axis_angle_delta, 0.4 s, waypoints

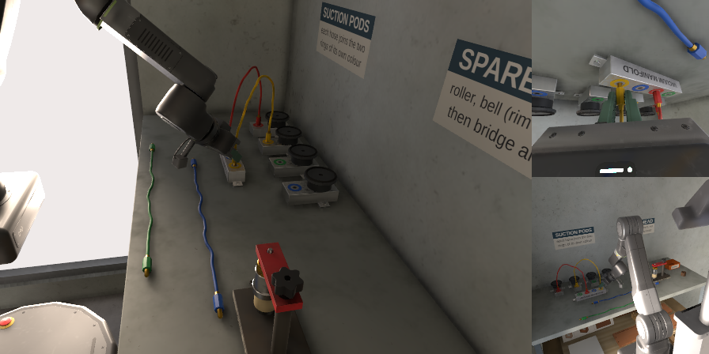R 646 17 65, 56 43 -71, -61 80 0, 14. Base. Camera 497 -794 483, 24 83 -50, 97 -25 6

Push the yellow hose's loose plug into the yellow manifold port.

position: -0.2 0.0 -2.2; rotation: 0.46 -0.89 0.02 0.3; gripper: 0.0
base: 0.0 0.0 0.0
